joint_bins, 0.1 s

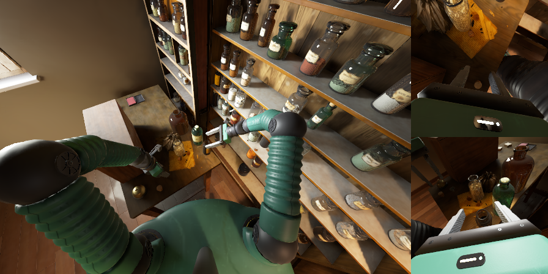R joints 17 53 8 94 61 57 41, 553 -76 141, 12 80 -58, 99 -15 0, 83. L joints 18 22 12 135 18 18 -77, 394 190 121, 12 -16 -98, -80 -60 0, 54. Torso joints 654. Base. Camera 105 -9 847, 55 -6 -83, -11 -99 0

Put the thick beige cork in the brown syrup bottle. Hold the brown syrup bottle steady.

128 128 128 128 128 128 128 193 143 135 134 134 130 117 117 126 128 128 128 128
